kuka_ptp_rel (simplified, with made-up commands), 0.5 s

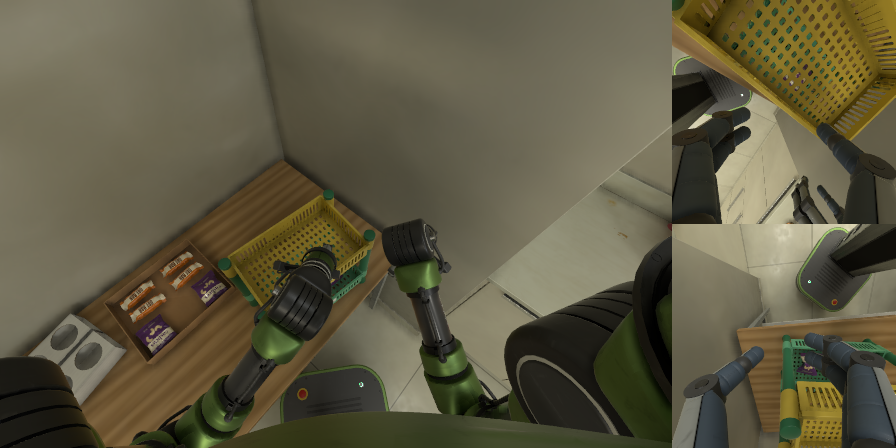R joints -12 -16 137 -35 -97 -130, 365 -225 318, 0 0 -100, -64 77 0, 44, tips 0 -31 146, 12 30 146, -12 30 147. L joints -53 -14 140 -27 -78 -154, 341 -14 369, 23 -6 -97, 91 -35 24, 73, tips 0 45 146, 12 -45 147, -12 -45 147. Torso joints 831. Base. Camera 98 -9 1021, 50 -7 -86, -14 -99 0

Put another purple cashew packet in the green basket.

R: PTP_REL {A1 -0.10, A2 0.00, A3 0.01, A4 -0.06, A5 -0.05, A6 0.06}
L: PTP_REL {A1 35.70, A2 12.98, A3 -8.40, A4 26.18, A5 -14.25, A6 15.57}
L: GRIP(73.1)
